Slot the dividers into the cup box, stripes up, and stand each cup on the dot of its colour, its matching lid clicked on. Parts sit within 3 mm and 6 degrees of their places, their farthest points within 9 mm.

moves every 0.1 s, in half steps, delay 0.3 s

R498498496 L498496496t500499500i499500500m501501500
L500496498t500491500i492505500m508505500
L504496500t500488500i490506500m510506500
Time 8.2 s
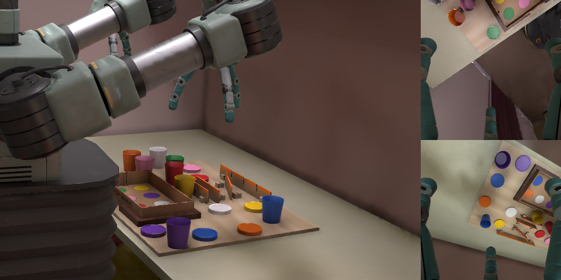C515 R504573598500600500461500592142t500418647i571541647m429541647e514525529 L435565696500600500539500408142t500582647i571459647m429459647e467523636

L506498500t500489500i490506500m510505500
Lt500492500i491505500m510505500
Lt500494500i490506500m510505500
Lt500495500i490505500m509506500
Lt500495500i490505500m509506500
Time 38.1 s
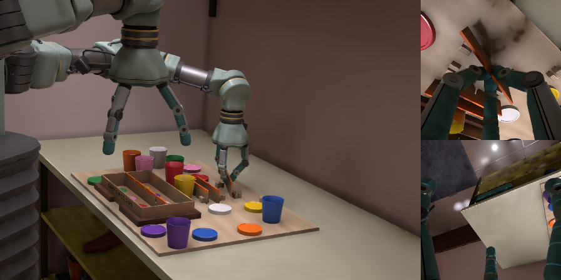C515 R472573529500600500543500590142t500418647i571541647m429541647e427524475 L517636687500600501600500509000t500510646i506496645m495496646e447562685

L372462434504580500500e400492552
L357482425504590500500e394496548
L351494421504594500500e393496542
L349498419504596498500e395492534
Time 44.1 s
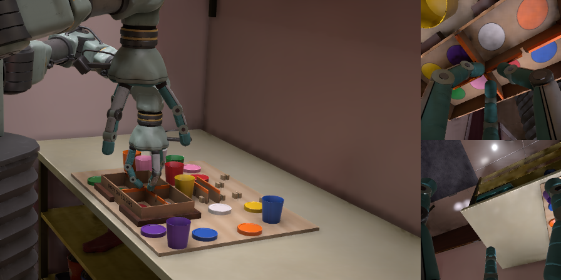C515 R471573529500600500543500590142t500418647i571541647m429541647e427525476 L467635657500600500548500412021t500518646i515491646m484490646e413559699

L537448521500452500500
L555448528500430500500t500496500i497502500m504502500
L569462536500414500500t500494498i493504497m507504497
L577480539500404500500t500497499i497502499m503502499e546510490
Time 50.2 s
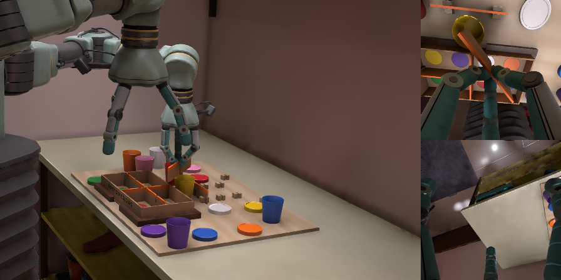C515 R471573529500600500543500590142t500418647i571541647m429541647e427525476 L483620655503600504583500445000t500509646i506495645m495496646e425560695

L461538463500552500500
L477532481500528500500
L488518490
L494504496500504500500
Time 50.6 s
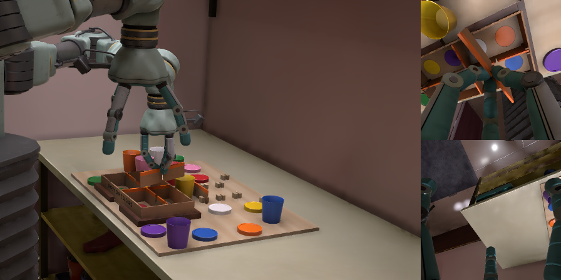C515 R471573529500600500543500590142t500418647i571541647m429541647e427525476 L474624646506600504552500415000t500509646i506495645m495496646e424560696

hold
hold
hold
L498504500498504498500
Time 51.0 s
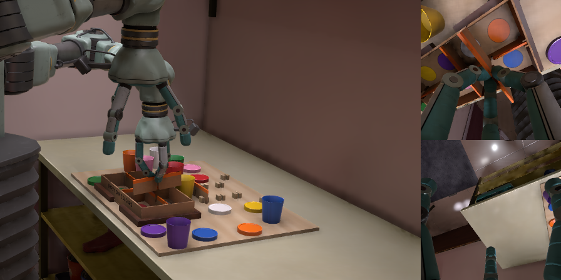C515 R471573529500600500543500590142t500418647i571541647m429541647e427525476 L473627645505600503547500412000t500509646i506495645m495496646e424560696

L498510502498510498500
L496514502
L496514500
L496512498m519516484
L496510498
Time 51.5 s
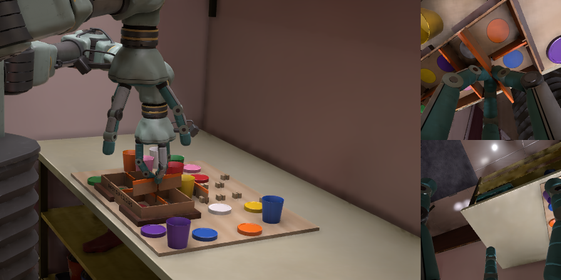C515 R471573529500600500543500590142t500418647i571541647m429541647e427525476 L473628645506600502544499410000t500509646i506495645m495496646e423560696

L496510498498500502500
L496510500498500504500
L500510500496500506500
L502510502496500508500
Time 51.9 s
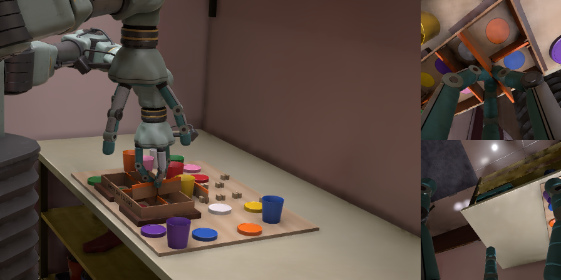C515 R471573529500600500543500590142t500418647i571541647m429541647e427525476 L473630645506600502543499410000t500509646i505495645m495496646e423560696

L502514502
L500516502496500506500
hold
L498506500
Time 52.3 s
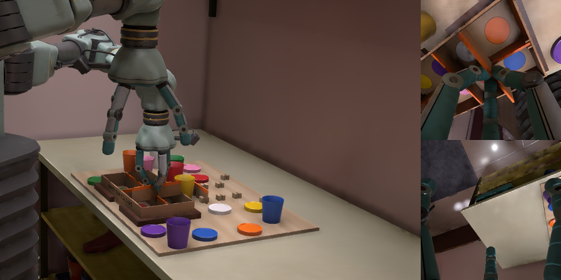C515 R471573529500600500543500590142t500418647i571541647m429541647e427525476 L473632645502600500544499410000t500509646i505495645m495496646e424560696

hold
Lt501480488i478515482
hold
L498498498
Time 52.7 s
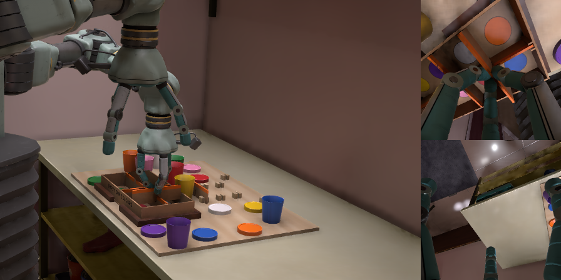C515 R471573529500600500543500590142t500418647i571541647m429541647e427525476 L473634646501600499543499410000t500509646i505495645m495496646e425560696

Lt500490495i488508492m510508493
Lt500499500i499500500m501500500
Lt500501500i501499500m499499500
Lt500502499i502499499m498499499
Lt500503499i503499499m497499499
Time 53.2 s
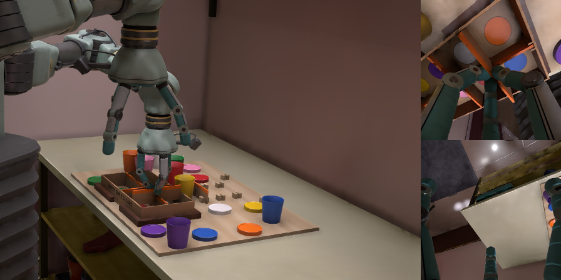C515 R471573529500600500543500590142t500418647i571541647m429541647e427525476 L473634645501600499544499410000t500510646i506495645m494496646e425560696

hold
hold
Lm497499500
L498488498502498500500t500505500i506498501m493497501
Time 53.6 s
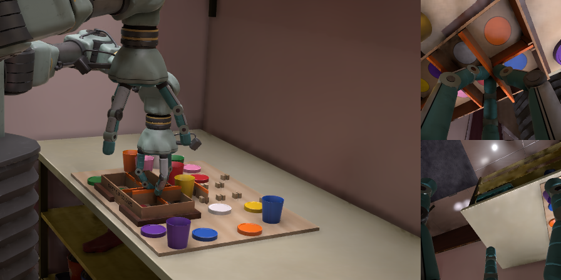C515 R471573529500600500543500590142t500418647i571541647m429541647e427525476 L473634645501600499544499410007t500513646i508493645m492494645e425560696

L498470498502492500500
L500460494502490500500i505498501
L506464486i503499501
L507478482m499499500
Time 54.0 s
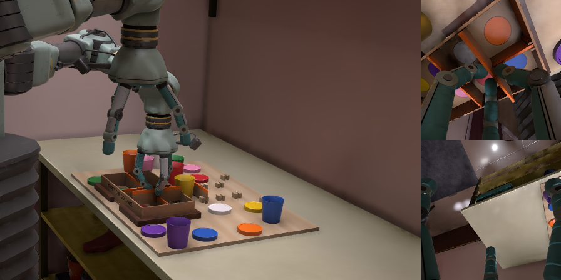C515 R471573529500600500543500590142t500418647i571541647m429541647e427525476 L473633645500600499544499410017t500517646i513492646m486492646e425560696

L507492484
L504504490
L500514496t500500501
L498522498
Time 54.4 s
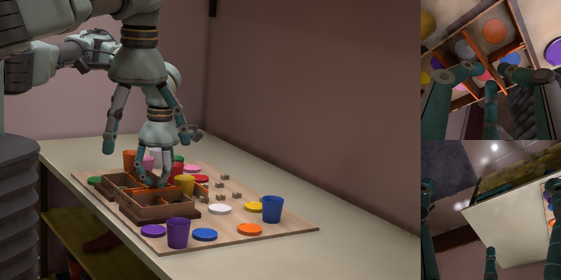C515 R471573529500600500543500590142t500418647i571541647m429541647e427525476 L475629643501600500547499412021t500519646i516491647m484491646e427560695

L496526498
L498526498
L498526498i501499500
L498520500m499500501
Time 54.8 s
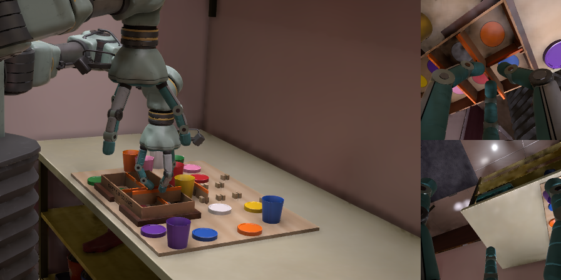C515 R471573529500600500543500590142t500418647i571541647m429541647e427525476 L475632643500600500548500412021t500519647i516491647m484491646e428560695

hold
L496504500t500501500m499500501
hold
hold
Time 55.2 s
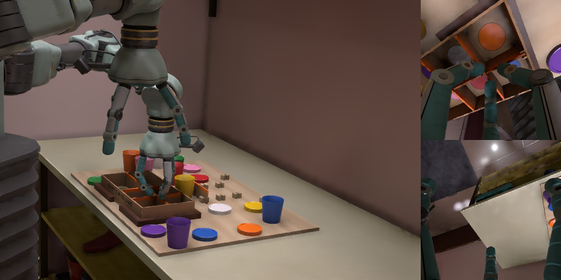C515 R471573529500600500543500590142t500418647i571541647m429541647e427525476 L475635643501600500547499412021t500518647i516491646m484490646e429560694

Lm498500501
L498500502t500501500i501499501
L502486504500508500500
L508470510500518500500m497500501
L521452521500538500500
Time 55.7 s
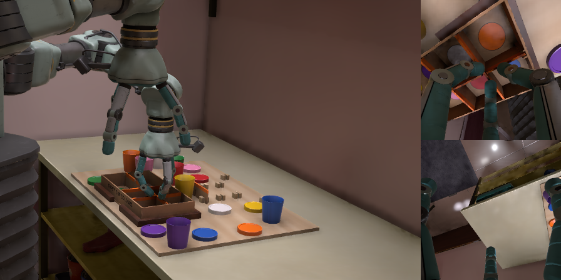C515 R471573529500600500543500590142t500418647i571541647m429541647e427525476 L475635643501600500548499412021t500519646i516491646m484491646e429560694

L533444531500556500500m500499500
L543456541500574500500m501500500e504500500
L548474544500584500500i499500500e510500498
L552490546502588500500e514502496
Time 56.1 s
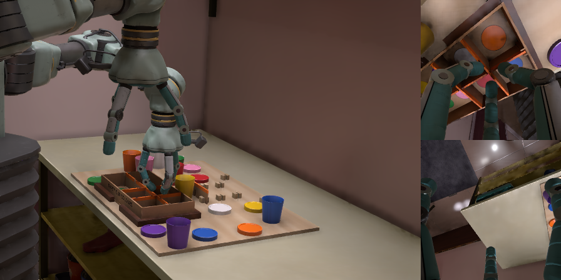C515 R472573529500600500543500590142t500418647i571541647m429541647e427525476 L478630645500600500533500405024t500520646i517490647m482491647e428560695

L554496548502590500500e520500493
L554498548502590498500e520500491
L552496550500592498500e520502491
L552496548500592498500
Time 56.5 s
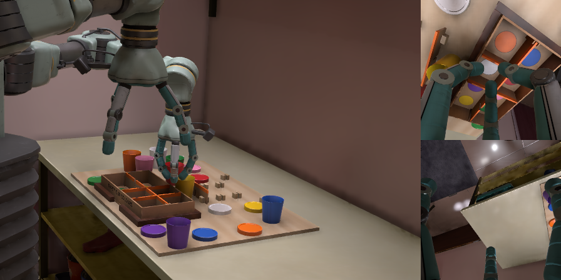C515 R471573529500600500543500590142t500418647i571541647m429541647e427525476 L486627653500600500487500401023t500520646i516490647m483491647e429560694

L550496548500590500500
L550496546502586500500
L546498542502580498500
L537504533502564498500
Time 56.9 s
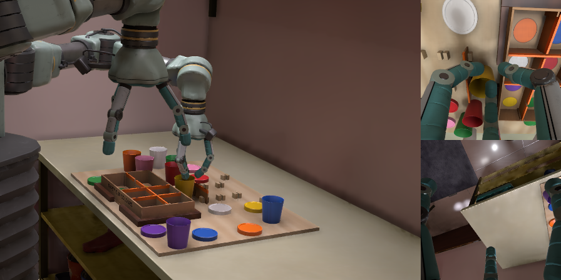C515 R471573529500600500543500590142t500418647i571541647m429541647e427525476 L495627661500600499441499419023t500520646i516490647m483491647e432560693

L525510523500546498500
L512510514500526500500
hold
hold
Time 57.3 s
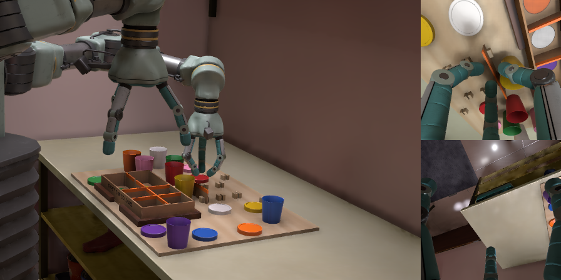C515 R471573529500600500543500590142t500418647i571541647m429541647e427525476 L502628667500600500415500447023t500520646i516490647m483491647e435560691

hold
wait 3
L496496498
hold
hold
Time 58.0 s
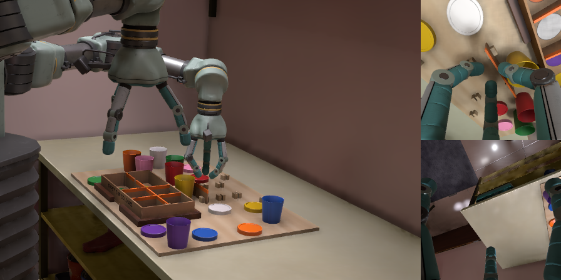C515 R471573529500600500543500590142t500418647i571541647m429541647e427525475 L502629668500600500412500452023t500520646i516490647m483491647e436560691

L496496498
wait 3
L498512500
L498528500
L498546500502502498500
L498554500
L498546500
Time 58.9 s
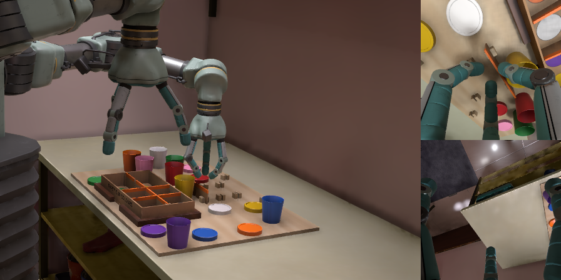C515 R471573529500600500543500590142t500418647i571541647m429541647e427525476 L502631668500600500412500452023t500520646i516490647m483491647e436560691

L498534500
L498516500
hold
hold
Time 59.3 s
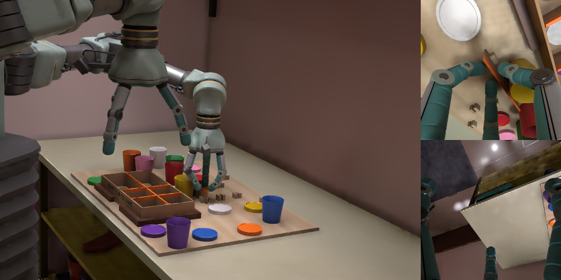C515 R471573529500600500543500590142t500418647i571541647m429541647e427525476 L503639668500600501412501453023t500520646i516490647m483491647e437561690

Lt500496500i496503500m505502500
Lt500495500i495503500m505503500
Lt500495500i495503499m505503499
Lt500495500i495503499m505503499
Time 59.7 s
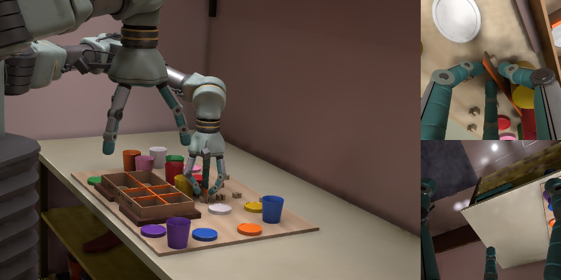C515 R471573529500600500543500590142t500418647i571541647m429541647e427525476 L503640668501600501412501453022t500519646i516490647m483491647e438561690

Lt500495500i495503500m505503500
Lt500495500m504502500
Lt500500499i496503500m505502500
Lt500499499m502501499
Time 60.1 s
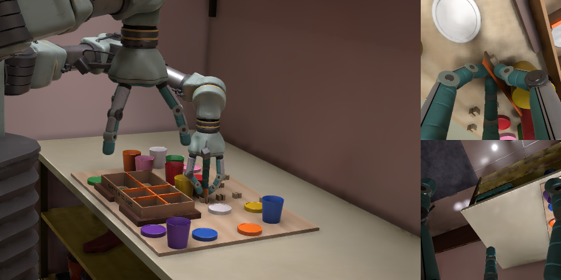C515 R471573529500600500543500590142t500418647i571541647m429541647e427525475 L503640668501600501412501453007t500512647i510494647m490494647e438561690

Lt500491496i490506494m510506494
Lt500483492i481511486m518511487
Lt500479488i476514480m524514481
L498494498
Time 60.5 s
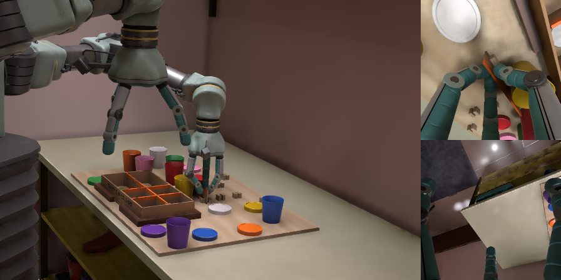C515 R471573529500600500543500590142t500418647i571541647m429541647e427525476 L503640668501600501412501453003t500511646i507496647m493496646e438561690

L498490498
hold
hold
hold
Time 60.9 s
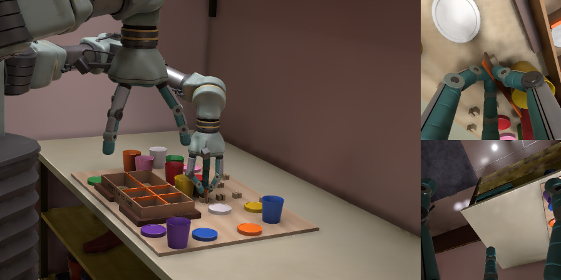C515 R471573529500600500543500590142t500418647i571541647m429541647e427525476 L502640668501600501412501453000t500509646i505496646m495496646e438561690

hold
L496476500
L496454500
L496416500500498500500
L490394500500492500500
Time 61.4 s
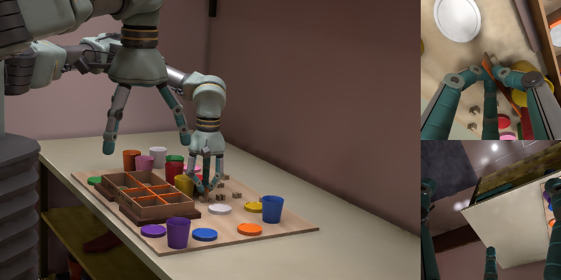C515 R471573529500600500543500590142t500418647i571541647m429541647e427525476 L502639668500600501412501453000t500509646i505496646m495496646e437561690

L478398503498476500500
L462424507498458500500
Re502500504 L444456514498436498500e451498522
L433480518498420498500e439500524
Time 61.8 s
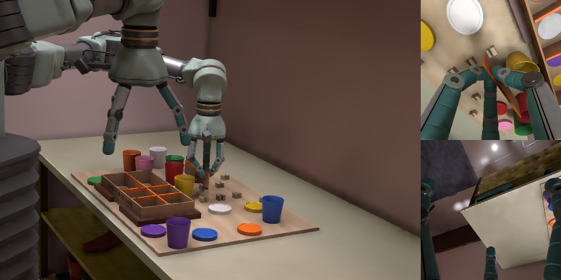C515 R471573529500600500543500590142t500418647i571541647m429541647e427525476 L502625668501600500414501449000t500509646i505496646m495496646e435559692

L425492521498408498500e429506529
L421498523496404498500e425504525
L419498521496404498500e423508525
L421498521498404496500e421508521
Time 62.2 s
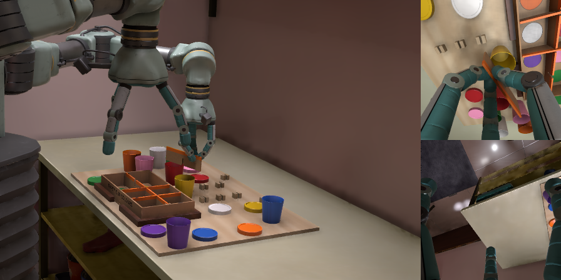C515 R471573529500600500543500590142t500418647i571541647m429541647e427525476 L493620671502600500440501420000t500509646i505496646m495496646e425559696

L421496521498404496500e420512515
Re504502506 L421498521500404496500e422516513
L423504521500408498500e422520511
L429516519500414498500e430522506
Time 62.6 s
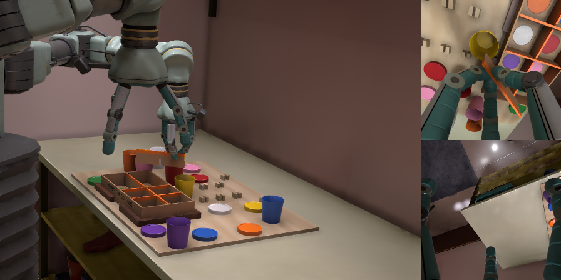C515 R471573529500600500543500590142t500418647i571541647m429541647e427525476 L480620674504600500488500401000t500509646i505496646m495496646e411560699

L442530514500430498500e444522504
L458538509500448498500e460524501
L476530505
L488516500
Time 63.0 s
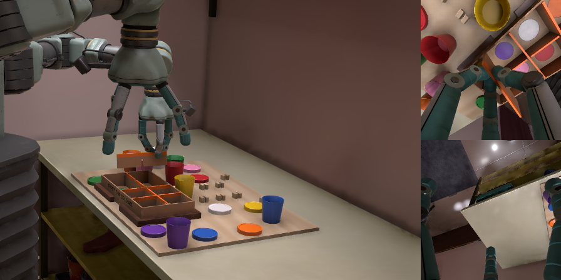C515 R471573529500600500543500590142t500418647i571541647m429541647e427525476 L469622677505600502536500407000t500509646i505496646m495496646e399563700

hold
hold
hold
L496502500504500498500
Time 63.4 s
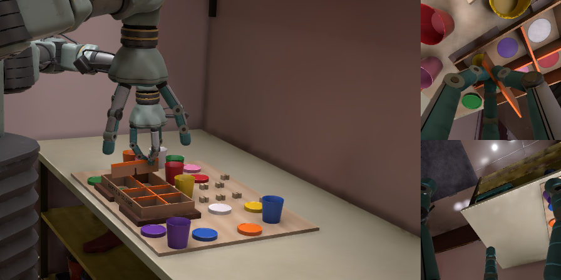C515 R471573529500600500543500590142t500418647i571541647m429541647e427525476 L466627678505600503547500412000t500509646i505496646m495496646e396566700

L496508500506500496500
L496512500506500496500
L496512498
L496512498
L496512498
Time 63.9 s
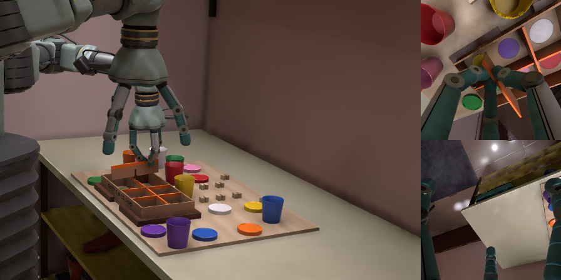C515 R471573529500600500543500590142t500418647i571541647m429541647e427525476 L466628678507600505547501412000t500509646i505496646m495496646e396566700

L494510498
L496510498
L498508500
L500510500
